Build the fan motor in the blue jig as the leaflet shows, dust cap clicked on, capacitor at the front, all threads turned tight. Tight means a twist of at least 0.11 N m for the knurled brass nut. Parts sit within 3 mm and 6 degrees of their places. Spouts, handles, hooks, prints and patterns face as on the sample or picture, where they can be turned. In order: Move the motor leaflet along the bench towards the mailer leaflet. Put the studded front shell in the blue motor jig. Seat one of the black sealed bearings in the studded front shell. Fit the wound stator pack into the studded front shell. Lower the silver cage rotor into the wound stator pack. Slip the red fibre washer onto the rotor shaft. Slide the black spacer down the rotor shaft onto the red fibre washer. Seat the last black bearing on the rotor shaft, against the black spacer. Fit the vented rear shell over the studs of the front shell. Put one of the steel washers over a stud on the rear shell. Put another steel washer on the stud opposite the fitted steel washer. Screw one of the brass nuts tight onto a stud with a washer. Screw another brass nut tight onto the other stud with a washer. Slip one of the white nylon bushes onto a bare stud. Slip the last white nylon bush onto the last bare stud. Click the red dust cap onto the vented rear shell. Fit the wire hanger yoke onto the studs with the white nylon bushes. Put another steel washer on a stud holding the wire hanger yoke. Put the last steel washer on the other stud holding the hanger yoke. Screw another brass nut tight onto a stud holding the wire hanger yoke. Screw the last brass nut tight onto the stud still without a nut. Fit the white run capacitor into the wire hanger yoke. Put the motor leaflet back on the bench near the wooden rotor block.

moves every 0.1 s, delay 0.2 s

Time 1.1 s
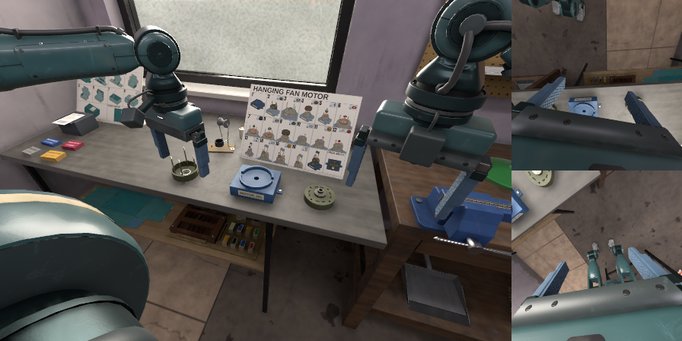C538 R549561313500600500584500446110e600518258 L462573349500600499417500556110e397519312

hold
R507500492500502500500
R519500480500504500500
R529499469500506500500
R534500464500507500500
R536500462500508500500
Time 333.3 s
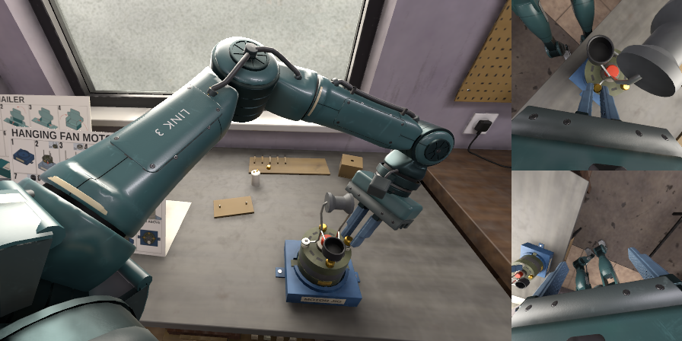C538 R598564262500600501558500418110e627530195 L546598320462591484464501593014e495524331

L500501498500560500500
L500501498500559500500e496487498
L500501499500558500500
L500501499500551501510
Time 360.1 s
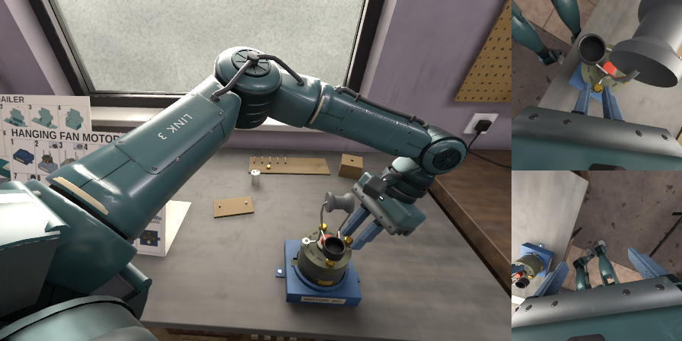C538 R598564262500600501558500418110e627530195 L546599321462591485465501594021e496527331

L500500500500465500500
hold
L500500500500498500500
hold
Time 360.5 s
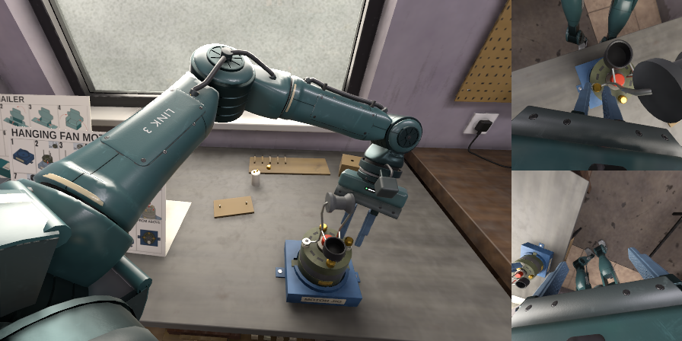C538 R598564262500600501558500418110e627530195 L547599321478591466417500556021e487526335

L499500500500504500479
L500500499500524500500
L501500499500545500500e524502488
L501501499500556500500
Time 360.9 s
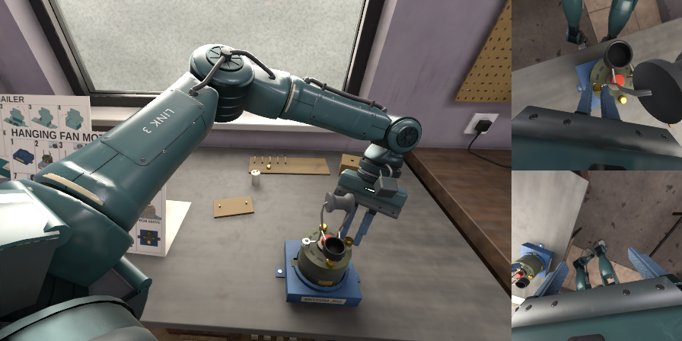C538 R598564262500600501558500418110e627530195 L546598321476591467420501560015e487527335

L500501499500558500500e522495486
L500501499500558500500
L500501499500558500500
L500501499500558500500e501490496
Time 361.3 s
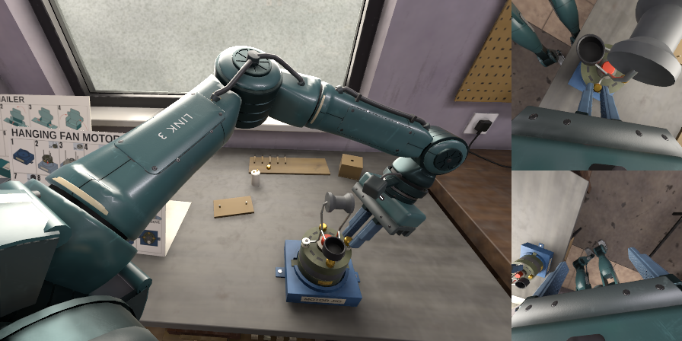C538 R598564262500600501558500418110e627530195 L546599320460592494486501599014e496526330

L500501499500557500500
L499501499500557500500e491487502
L499500499499550500510
L500500500499512500507
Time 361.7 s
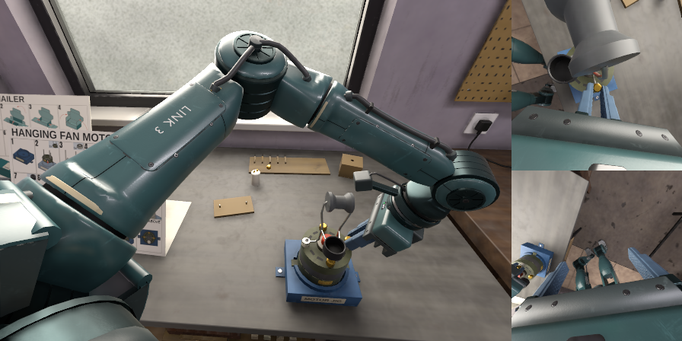C538 R598564262500600501558500418110e627530195 L546598320469591526564500577014e497522328

L501500501499469500500e508507497
L501501501500446501500
L501500501500442501500
L500500500500442500500e501510502
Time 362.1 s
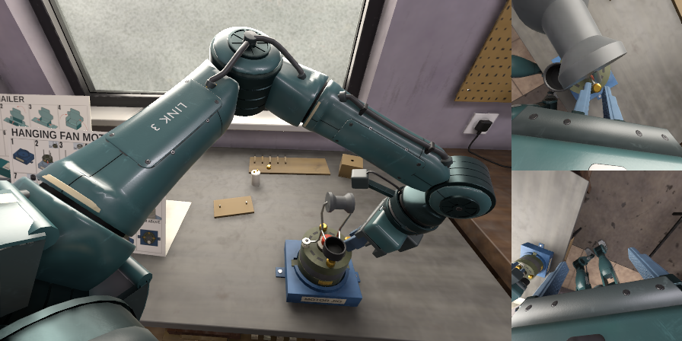C538 R598564262500600501558500418110e627530195 L546599320469592525564501577021e496521329

L499500501500442499500
L499500501500443500500e490505508
L500500502500443500500
L500500501500442500500
